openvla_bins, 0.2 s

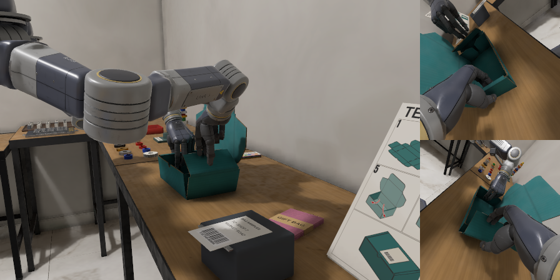R -9 38 917, 0 95 32, -28 -31 91, 53, tips 15 13 125, 24 81 126, 7 81 125, -10 40 66, -21 39 59. L -101 76 1151, 5 98 19, -45 -15 88, 7, tips 14 -33 124, 23 -54 124, 6 -54 124, -11 -44 55, -22 -42 51. Base. Camera 1095, -3 -98 -20

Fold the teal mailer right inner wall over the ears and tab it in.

122 137 145 146 119 132 141 128 128 128 128 128 128 128 128 128 128 128 128 128 128 128 128 128 128 128 128 128 0 128 128 128 128 128 128 128 128 128 128 128 128 128 128 128 128 128 128
